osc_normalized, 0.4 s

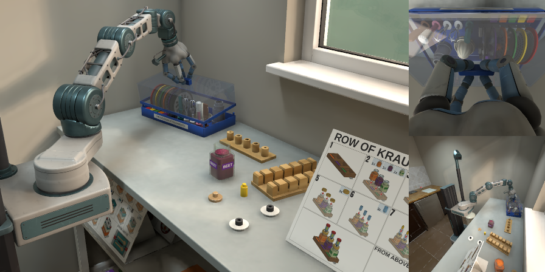R 713 380 183, 35 6 -93, 53 81 25, 26, tips 0 -22 156, 22 0 156, 0 23 156, -23 0 157. Base. Camera -302 -1128 701, 55 74 -39, 80 -60 -1

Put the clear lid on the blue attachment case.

[0.013, 0.003, -0.084, -0.001, 0.033, -0.001, 0.86, 0.000, 0.000, 0.000, 0.000, 0.000, 0.000, 0.000, 0.000, 0.000, 0.000, 0.000, 0.000, 0.000, 0.000, 0.000]
